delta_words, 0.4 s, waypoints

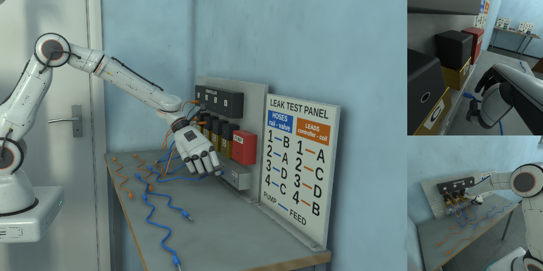R 45 390 1165, 39 91 15, 36 0 -93, 12, tips 25 43 154, 24 91 157, 9 61 105, -14 57 94, -31 55 85. Base. Camera 436, 0 21 98, 100 -2 0

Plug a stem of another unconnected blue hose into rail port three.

R left 52 up 41 near 15 tipaway 0 close 3t500503500i501496499m500500500r500500500l500500500 B500500500
